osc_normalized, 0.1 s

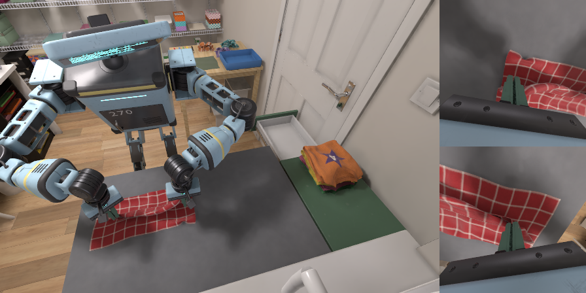R 509 -92 830, 1 1 -100, 53 -85 0, 2. L 525 176 845, 1 -1 -100, 2 -100 1, 2. Base. Camera 917 217 1553, -67 15 -73, 22 98 0

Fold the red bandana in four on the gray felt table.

[-0.029, -0.030, 0.051, -0.001, 0.001, -0.053, 1.00, -0.045, 0.003, 0.052, 0.000, 0.000, 0.000, 0.95, 0.000, 0.000, 0.000]
